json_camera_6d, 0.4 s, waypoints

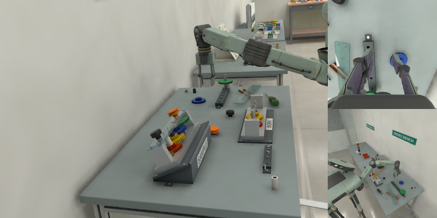R 217 -138 1696, 12 94 32, -94 1 33, 44. Base. Camera 568, -11 -94 -32
{"arm": {"position": [0.217, -0.138, 1.696], "rotation": [-0.312, 0.339, -0.887, -0.942, 0.009, 0.335], "gripper": 0.044}, "base": [0.000, 0.000, 0.000]}

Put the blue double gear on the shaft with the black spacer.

{"arm": {"position": [0.185, -0.118, 1.779], "rotation": [-0.301, 0.336, -0.893, -0.947, 0.006, 0.321], "gripper": 0.044}, "base": [0.000, 0.000, 0.000]}
